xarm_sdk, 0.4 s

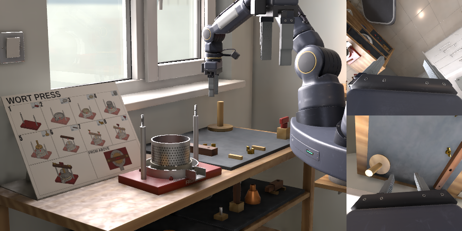R 303 -639 184, 0 1 -100, 40 92 1, 55. L 393 422 406, 0 0 -100, 0 100 0, 110. Base. Camera 708 1430 490, -12 -98 -18, -99 12 -1
right.set_servo_cartesian([302.7, -639.0, 183.8, 179.7, -0.2, 156.6])
right.set_gripper_position(427)
left.set_servo_cartesian([392.9, 421.7, 406.5, -179.9, -0.1, 180.0])
left.set_gripper_position(850)
base.move(0.0, 0.0, 0.0)

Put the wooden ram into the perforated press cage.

right.set_servo_cartesian([260.3, -728.8, 177.4, 180.1, -0.2, 155.2])
left.set_servo_cartesian([392.8, 421.7, 406.5, -180.0, -0.1, 180.0])
base.move(0.0, 0.1, 0.0)
